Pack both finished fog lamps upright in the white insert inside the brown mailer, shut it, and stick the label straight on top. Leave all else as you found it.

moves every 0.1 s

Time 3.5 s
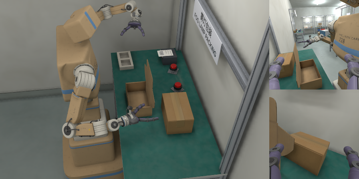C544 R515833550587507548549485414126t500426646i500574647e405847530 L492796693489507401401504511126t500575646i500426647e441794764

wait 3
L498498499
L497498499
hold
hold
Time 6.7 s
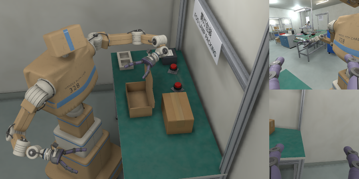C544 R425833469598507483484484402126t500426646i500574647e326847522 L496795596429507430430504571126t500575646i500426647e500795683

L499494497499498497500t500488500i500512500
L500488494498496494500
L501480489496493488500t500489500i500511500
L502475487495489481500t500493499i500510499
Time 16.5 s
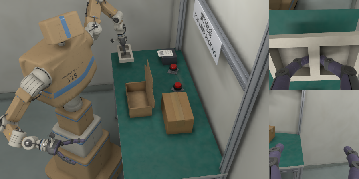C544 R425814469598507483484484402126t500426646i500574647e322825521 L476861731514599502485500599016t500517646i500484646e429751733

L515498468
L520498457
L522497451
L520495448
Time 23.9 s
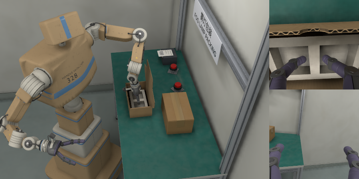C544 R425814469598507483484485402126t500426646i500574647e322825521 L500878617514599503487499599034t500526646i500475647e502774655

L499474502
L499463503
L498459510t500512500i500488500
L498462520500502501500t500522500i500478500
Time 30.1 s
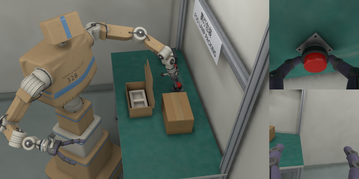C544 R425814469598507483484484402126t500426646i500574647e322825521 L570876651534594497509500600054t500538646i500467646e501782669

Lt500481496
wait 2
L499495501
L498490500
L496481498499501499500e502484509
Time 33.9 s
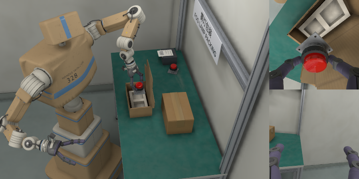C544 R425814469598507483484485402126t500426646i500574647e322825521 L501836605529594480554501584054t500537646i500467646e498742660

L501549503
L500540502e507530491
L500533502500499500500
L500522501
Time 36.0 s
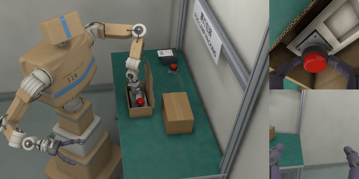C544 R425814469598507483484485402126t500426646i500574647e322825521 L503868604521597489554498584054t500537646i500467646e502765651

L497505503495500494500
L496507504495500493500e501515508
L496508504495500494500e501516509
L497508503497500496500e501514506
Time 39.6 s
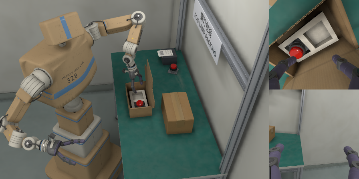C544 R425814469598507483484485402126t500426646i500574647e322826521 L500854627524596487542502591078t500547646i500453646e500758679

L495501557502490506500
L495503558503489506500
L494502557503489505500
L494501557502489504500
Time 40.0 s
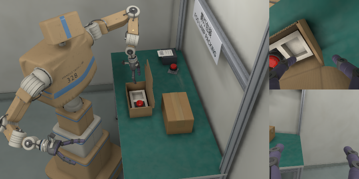C544 R425814469598507483484484402126t500426646i500574647e322825521 L499855651517598493528502596078t500547646i500453646e490763704

L493501558502489503500
L494502557503488503500
L499502553504488502500
L509501549504487502500
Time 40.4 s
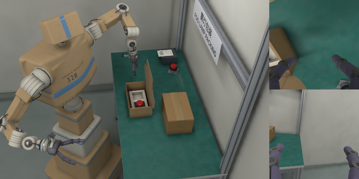C544 R425814469598507483484484402126t500426646i500574647e322825521 L497856675514599498511500599078t500547646i500453646e471770722

L523500542503486501500
L535500532503487500500
L546499523503487499500
L554498515503487498500
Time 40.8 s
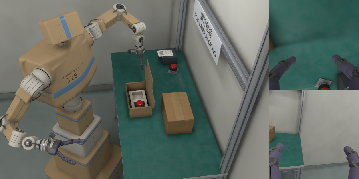C544 R425814469598507483484484402126t500426646i500574647e322826521 L511857690512599504492497600078t500547646i500453646e470770723

L556496511503487497500
L557493510502487497500
L554488511501488496500
L554484512501488495500
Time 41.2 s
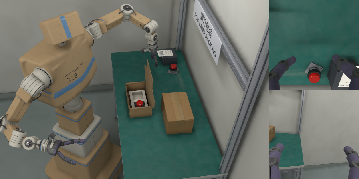C544 R425814469598507483484484402126t500426646i500574647e322825521 L534855695513599508474495596078t500547646i500453646e482766713

L554480513501488494500
L552478512501488494500
L546479510500489494500
L541480508500490494500
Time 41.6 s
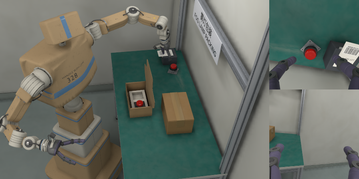C544 R425814469598507483484484402126t500426646i500574647e322825521 L555847700518598511458498591078t500547646i500453646e492764700

L530485505500493495500
L518490502
L508494500501499498500
hold
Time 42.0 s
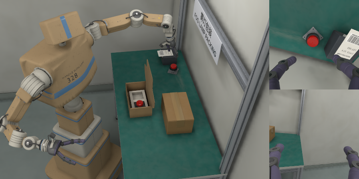C544 R425814469598507483484484402126t500426646i500574647e322825521 L564843702521597512452500588078t500547646i500453646e497764690

hold
L499498499
L499499499
R499504500e499503498 L499503499e501506497
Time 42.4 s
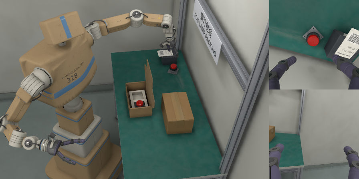C544 R425814469598507483484484402126t500426646i500574647e322825521 L564843702521597512452500588078t500547646i500453646e497764690

R499512500e498510498 L499511500e502518497
R499520500e498517499 L498519500e502528497
R499525500e499521500 L498525500e502531497
R498526500e500522501 L498526500e502531497
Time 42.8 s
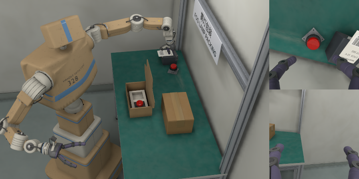C544 R425822469598507483484484402126t500426646i500574647e321831521 L564851702521597512452500587078t500547646i500453646e498773690

R498522499e500521500 L498522499e502528498
R498519499e499519498 L498518499e501524499
R499515500e498518496 L498514500e501522499
R499509500e498514496 L498508500e501517498
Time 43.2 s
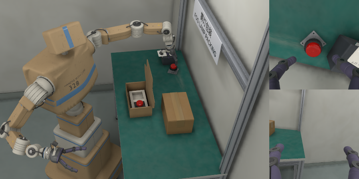C544 R425831469598507483484484402126t500426646i500574647e320840521 L564860701521597512452500587078t500547646i500453646e498784690

L498502500
hold
hold
hold
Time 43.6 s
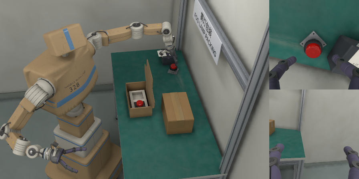C544 R425832469598507483484484402126t500426646i500574647e320841520 L564861702522597512452500587078t500547646i500453646e498786690

R499499500
L499502499
L500507500499500500500
L502514500
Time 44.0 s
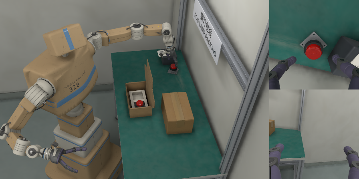C544 R425832469598507483484484402126t500426646i500574647e320841520 L565863702521597511451500587078t500547646i500453646e498787689

L503520500
L504520500500499500500e510513466
L504517501e508513471
L504514501e503513484
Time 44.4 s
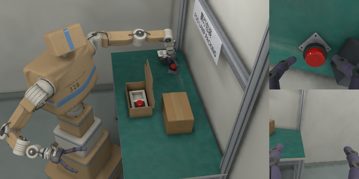C544 R425832469598507483484484402126t500426646i500574647e320841520 L567871702521597511451501587078t500547646i500453646e501792678

L501513502t500494500i500506500
L500510502
L500506501
L499502500t500499500i500501500
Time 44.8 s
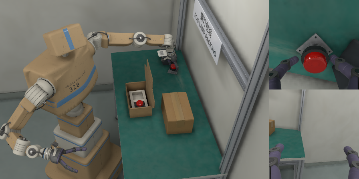C544 R425832469598507483484484402126t500426646i500574647e320841520 L568876702521597511451500587067t500542646i500459646e501796677

Lt500495500i500508500
Lt500497500i500503500
Lt500495500i500508500
Lt500490499i500514498
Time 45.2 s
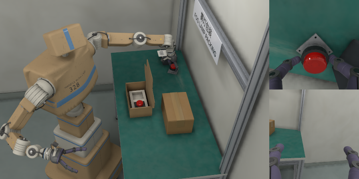C544 R425832469598507483484484402126t500426646i500574647e320841520 L568876702521597511451500587058t500539646i500465646e501796677

Lt500484497i500522495
Lt500484497i500521495
Lt500480496i500525494
hold
hold
Li500526493
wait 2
L498497499
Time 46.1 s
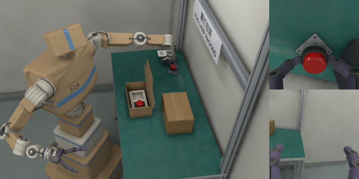C544 R425832469598507483484484402126t500426646i500574647e320841520 L568876702521597511451500587054t500536646i500466646e501796677

hold
hold
hold
L498495500
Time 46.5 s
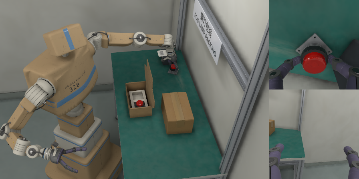C544 R425832469598507483484484402126t500426646i500574647e320841520 L568876702521597511451500587054t500536646i500466646e501796677

L497492500500501500500
L493488498500504500500e496485521
L488485494500508500500e489478542
L481481489500515500500e481477556
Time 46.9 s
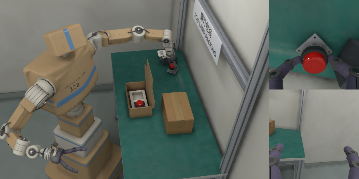C544 R425832469598507483484484402126t500426646i500574647e320841520 L565872701522597510458500591054t500536646i500466646e499790686

L474482485500520500500
L467486480500526500500
L464488476499531500500
L460489475499533501500
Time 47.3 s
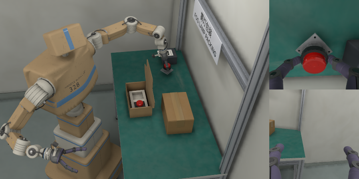C544 R425832469598507483484484402126t500426646i500574647e320841520 L552866693525597501495500600054t500536646i500466646e488785707

L460490475499533501500
L463492477500531502500
L468492480500527502500
L476494484499520501500
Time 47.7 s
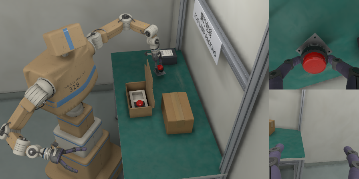C544 R425832469598507483484484402126t500426646i500574647e320841520 L538863684523597492535499594054t500536646i500466646e479785716

L484496490499513501500
L491497494499507501500
hold
hold
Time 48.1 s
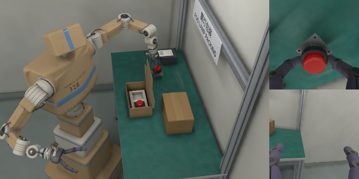C544 R425832469598507483484484402126t500426646i500574647e320841520 L535862682521597489543500590054t500536646i500466646e477785718

hold
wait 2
L499498498
L501498496500501500500 B499501502
L502498493 B499501505
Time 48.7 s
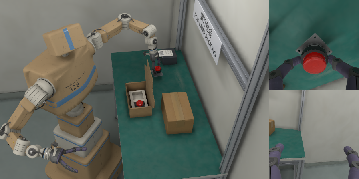C544 R425832469598507483484484402126t500426646i500574647e320841520 L536862682521597489544501590054t500536646i500466646e478785718

L504498490500502500500 B499502508
L505497486 B498503509
L506497484500502500500 B497503511
L507498482500503500500 B497503514
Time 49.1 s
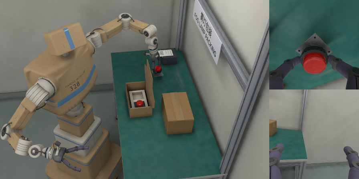C544 R428832471599507485486484402126t500426646i500574647e322841520 L536862681521597489544501590054t500536646i500466646e478785718

L508498479500504499500 B497504516
L510498476500504499500 B497505517
Re501500498 L511497474500504500500e518495481 B496505518
L511497472500504500500e519495480 B496506520
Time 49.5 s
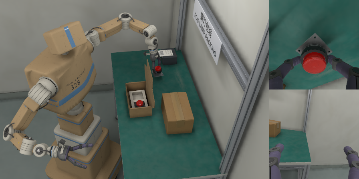C544 R435832476599507491492484402126t500426646i500574647e326841519 L536863681521597489544501590054t500536646i500466646e479784718

L512497469500504499500e518496478 B495506522
L513498468500505499500 B495506523
L513497469500505500500 B495506523
L513497466500505500500 B495507524
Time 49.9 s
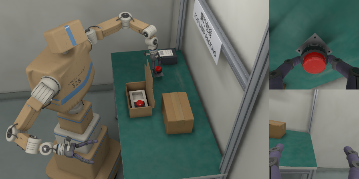C544 R441832481600507496497484401126t500426646i500574647e331841518 L536862681521597489545500590054t500536646i500466646e479783717

L513498466500505500500 B495507524
L514498466500505499500 B495507525
L514497466500505499500 B495507525
L514498466500505500500 B495506524
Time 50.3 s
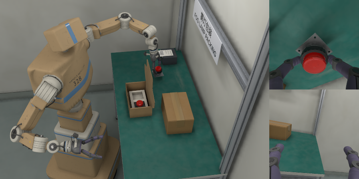C544 R450832489600507504505484401126t500426646i500574647e337841517 L536862680521597489545500590054t500536646i500466646e478782715

L514498466500505500500 B495506524
L513498467500505499500 B495506523
L512497469500505499500 B495507523
L512497470500505499500 B495506522
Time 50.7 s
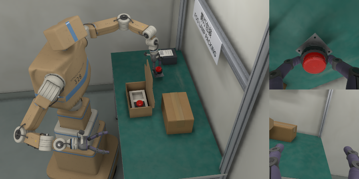C544 R457832497599507511512485402126t500426646i500574647e342841517 L537862679521597489545500589054t500536646i500466646e476782711

L511497473500504500500 B496506521
L510498473500503500500 B496505519
L509498476500503499500 B496505517
L508498478500504499500 B497504516
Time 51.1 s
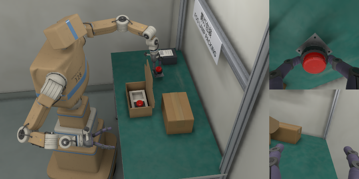C544 R463832503598507517518485403126t500426646i500574647e346841517 L537863679521597489545500589054t500536646i500466646e473783706

L507497482500503500500 B497504514
L506498484500502500500 B497503512
L505498486500502499500 B498503511
L503498490500502499500 B499502508
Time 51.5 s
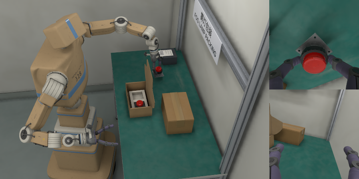C544 R466832508598507520521485404126t500426646i500574647e349841517 L537862679521597489545500589054t500536646i500466646e471783702

L503498493 B499502506
L501498496
B500500501
L498498500
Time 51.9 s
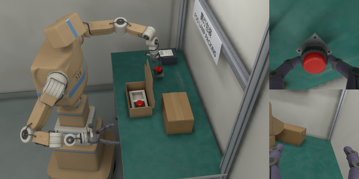C544 R467832509597507522523485404126t500426646i500574647e350841517 L537862679521597489545500589054t500536646i500466646e471783700

hold
hold
Rt500501500i500499500 L498497501
R501498502497498500500t500512500i500488500 L496494503
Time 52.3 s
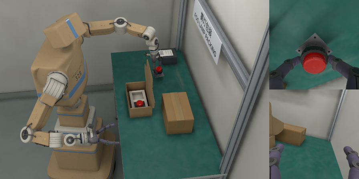C544 R467832509597507522523484404126t500427646i500573647e350841517 L537862679521597489545500589054t500536646i500466646e471783700

R504497503494495501500 L493488507500501500500
R508496505488490501500t500510499i500490499 L488479512500502500500
R512495506483486501500t500507499i500490499 L483471516499503500500
R515494508478483500500t500506500i500489500 L475469515499503499500e486478536
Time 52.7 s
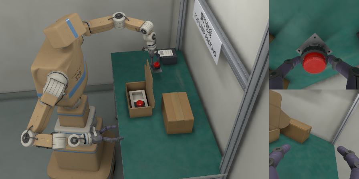C544 R471831511594513533535470411103t500440646i500559647e355837507 L533855683521597489547500588054t500536646i500466646e469779710

R517493509475480499500t500506500i500488500 L467471512499503499500e481474539
R517493509474478497500t500506500i500488500 L457479504499503500500e479477536
R516493508476478496500t500507500i500488500 L451488497499503501500e480485530
R516493508476478494500t500508500i500488500 L447493492e482491525
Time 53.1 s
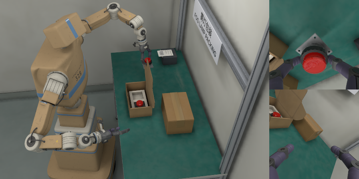C544 R479829515579527555558439446077t500449646i500543647e368824490 L515846685522597487551500586054t500536646i500466646e460770726

R516493509476478492500t500508500i500488500 L447494490500502501500e483489520
R516494510477477490500t500508500i500488500 L449494486500502501500e487489513
R514494510479477489500t500508500i500488500 L454495482500502501500e493492506
R511495508482481490500t500509500i500488500e529457488 L469496479
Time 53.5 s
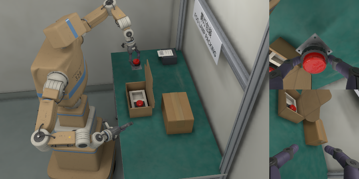C544 R485828519563537568559420489053t500459646i500529647e382804479 L495844678522597487553499585054t500536646i500466646e454766733

R508496505486486492500t500512500i500495500 L485497478499501501500
R507497504489488493500t500512500i500495500 L492497477
R507498506488487492500t500512500i500496500 L495498474500501501500
R510497511486483489500t500501499i500496499 L502499465
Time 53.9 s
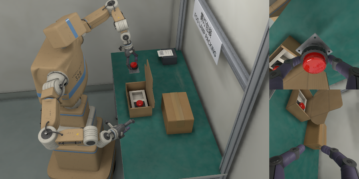C544 R488827521556542572550414511034t500472646i500523647e392798478 L492844669521597486554500584054t500536646i500466646e458764727

R513496513483480487500t500508497i500484495 L508500456
R513495516482478485500t500504499i500495498 L511501451499501500500
R512495518481477484500t500514497i500485494e543486512 L510502450e517499451
R511495521481476483500t500501502i500508503e538478512 L507503449e514500448
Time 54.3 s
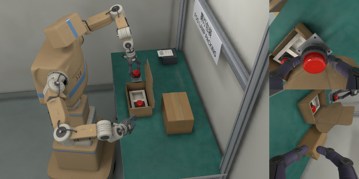C544 R495827527541552575519415548011t500482644i500510642e410798482 L497845647520597486555500584054t500536646i500466646e466764708

R509496521481476483500t500503500i500497500e532475511 L505506452500500500500e512504449
R507497524482476483500t500496502i500511504e528475512 L503513459e509510455
R505498524482477483500t500497501i500507502e525478512 L501518471
R502499525482477483500e521480512 L499521483
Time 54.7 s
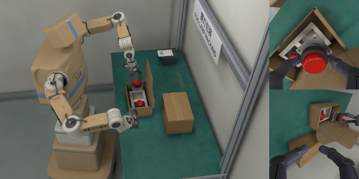C544 R498827536529563572479431569023t500479646i500519646e421788486 L498852630520597487555500584054t500536646i500466646e469767690

R499500524483477484500e519482512 L499521493
R497500521483476484500 L499516499
R495501517482475484500e515480512 L499510500
R492501513481476485500e511480510 L499503501500500499500
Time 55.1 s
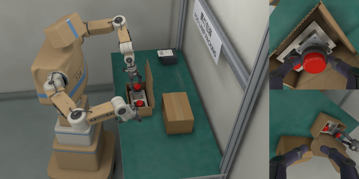C544 R497828543521573564445454570026t500478646i500521647e427780491 L498859629520597486555501584054t500536646i500466646e470772687

R490501510482476486500e509480510
R488500510482476488500e509479511
R487500510481476489500e509478512
R487500512482478490500e508478513
